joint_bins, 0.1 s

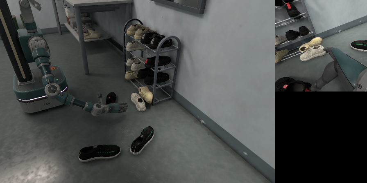R joints -4 50 3 54 139 -42 -37, 493 -512 113, 50 67 -55, 84 -53 11, 96, tips 14 -20 120, 24 126 113, 4 131 118, -15 127 113, -33 115 94. Torso joints 51. Base. Camera 50 -1608 1057, 41 71 -57, 87 -49 2

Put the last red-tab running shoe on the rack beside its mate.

126 124 129 125 129 119 129 255 128 128 128 128 128 128 128 128 128 128 128 128 128 128 128 129 128 128 128
